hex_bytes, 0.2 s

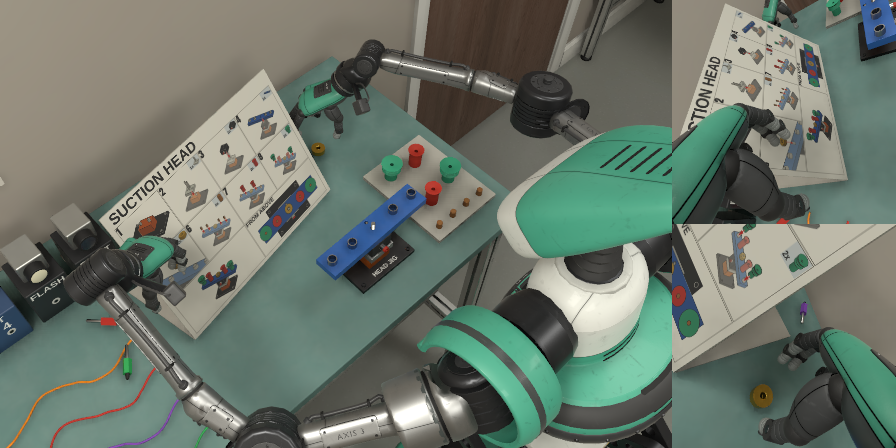R -47 1189 1029, 0 100 -1, -100 0 -2, 65, tips 15 7 124, 24 86 125, 6 86 125, -10 40 66, -22 40 59. L -280 1047 588, 0 100 1, -29 0 -96, 65, tips 15 -7 125, 24 -87 126, 7 -87 125, -10 -41 66, -21 -39 59. Base. Camera 2099, 0 83 56, 100 1 0

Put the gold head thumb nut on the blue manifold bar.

8028038DF80080080061E7FF82D8008007D18008007D1800800800800800800800800800800800800800524800800800800800800800800800800800800800800800800800800
